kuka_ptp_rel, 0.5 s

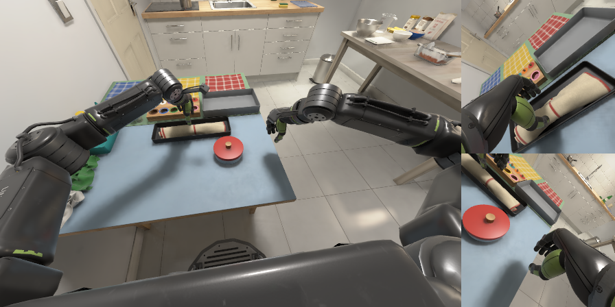R joints 81 64 -79 124 59 -72 54, 462 -221 118, -1 0 -100, 99 16 -1, 28, tips 15 25 125, 21 69 125, 4 69 125, -13 68 122, -27 71 109. L joints 80 23 -78 76 51 -72 51, 636 86 95, -1 0 -100, -100 6 1, 54, tips 15 -12 124, 21 -81 125, 4 -82 126, -12 -82 122, -27 -84 109. Torso joints 336. Base. Camera 97 -12 517, 60 -8 -79, -14 -99 0

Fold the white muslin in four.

R: PTP_REL {A1 0.05, A2 0.08, A3 0.04, A4 0.29, A5 -0.05, A6 -0.13, A7 0.17}
R: GRIP(28.3)
L: PTP_REL {A1 -0.01, A2 0.23, A3 0.05, A4 0.41, A5 -0.06, A6 -0.11, A7 0.14}
L: GRIP(53.8)
SET_base({forward -15.3, left -1.4, turn_left 6.49})
